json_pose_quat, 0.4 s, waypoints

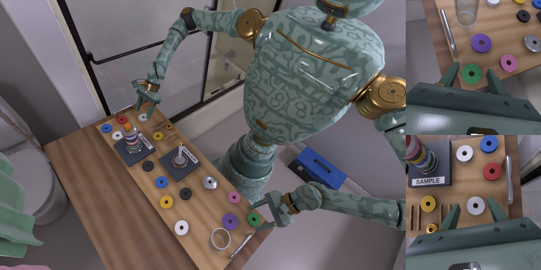R 466 -434 894, 52 10 -85, 17 -99 -1, 62. L 418 228 878, 59 -31 -74, -49 -87 -2, 63. Base. Camera 734 177 1597, -46 -38 -80, -74 67 11
{"right": {"position": [0.466, -0.434, 0.894], "rotation": [0.027, -0.957, -0.080, -0.276], "gripper": 0.062}, "left": {"position": [0.418, 0.228, 0.878], "rotation": [0.082, 0.902, -0.240, 0.348], "gripper": 0.063}, "base": [0.000, 0.000, 0.000]}

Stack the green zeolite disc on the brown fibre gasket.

{"left": {"position": [0.417, 0.229, 0.869]}}
